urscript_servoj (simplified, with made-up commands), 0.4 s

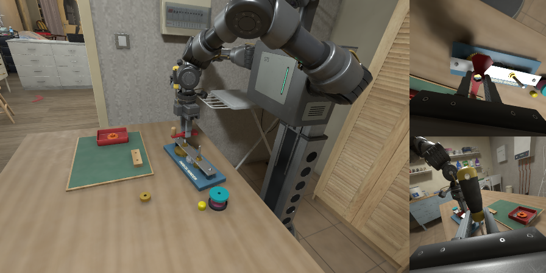R joints 84 78 -111 126 14 16 -108, 478 -232 216, 45 89 -5, 89 -45 0, 26. L joints 118 0 -125 100 -51 22 23, 497 37 111, 0 0 -100, -24 97 0, 28. Torso joints 706. Base. Camera 672 700 462, -32 -82 -47, -95 32 8
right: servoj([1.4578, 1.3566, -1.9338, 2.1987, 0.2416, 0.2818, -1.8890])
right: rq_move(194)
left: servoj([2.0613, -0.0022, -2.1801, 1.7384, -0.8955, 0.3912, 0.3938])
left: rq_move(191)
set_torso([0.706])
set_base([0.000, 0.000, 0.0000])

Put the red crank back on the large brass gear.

right: rq_move(255)
left: servoj([2.0081, -0.0104, -2.1980, 1.7320, -0.8858, 0.3361, 0.3913])
left: rq_move(255)
set_base([0.000, 0.000, -0.0002])
